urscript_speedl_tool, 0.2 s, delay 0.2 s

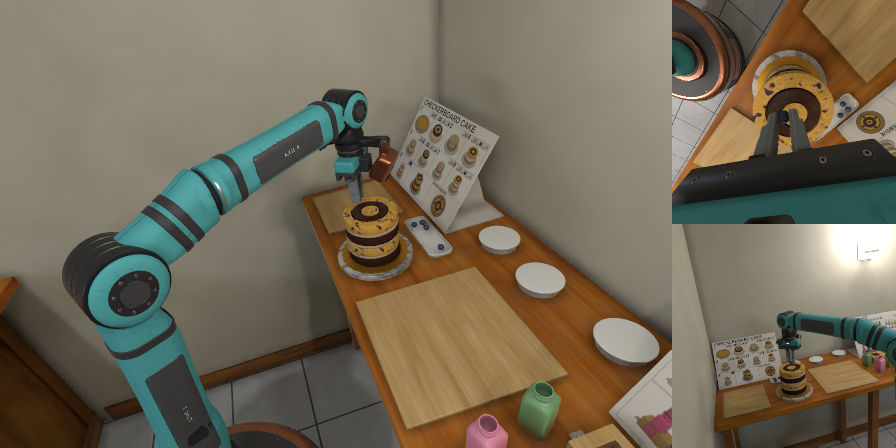R -23 496 836, 1 100 0, 38 0 92, 16. Base. Camera 702, -9 56 82, 99 16 0

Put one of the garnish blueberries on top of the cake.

speedl(in_tool([0.007, -0.007, 0.042, 0.00, 0.00, 0.00]), a=5)
rq_move(225)
set_base([0.000, 0.000, 0.00])
